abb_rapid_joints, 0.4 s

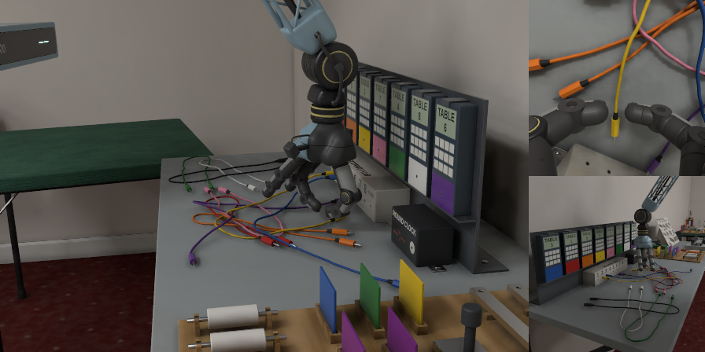R joints 23 64 22 90 -33 35 -116, 761 -81 29, -4 4 -100, -67 74 6, 17, tips 0 -21 158, 30 125 157, 0 19 160, -30 125 157. Torso joints 628. Base. Camera 704 -1193 411, -5 96 -27, 100 4 -3
MoveAbsJ [22.8,64.0,22.3,90.1,-32.9,35.0,-116.3], vmax, fine, tool0;
g_MoveTo 16.6;
Set_thumb [0.0,-21.3,158.1];
Set_index [30.3,124.7,156.8];
Set_middle [0.0,18.6,160.1];
Set_ring [-30.3,124.9,156.8];
Set_torso [627.8];
Set_base [0.0,0.0,0.0];

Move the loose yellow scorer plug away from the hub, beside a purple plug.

MoveAbsJ [20.8,67.1,21.9,86.5,-33.1,35.2,-115.5], vmax, fine, tool0;
g_MoveTo 7.1;
Set_thumb [0.0,-16.3,158.1];
Set_index [30.3,125.2,156.7];
Set_middle [0.0,13.4,160.1];
Set_ring [-30.3,124.4,157.3];
Set_base [0.2,0.0,0.0];
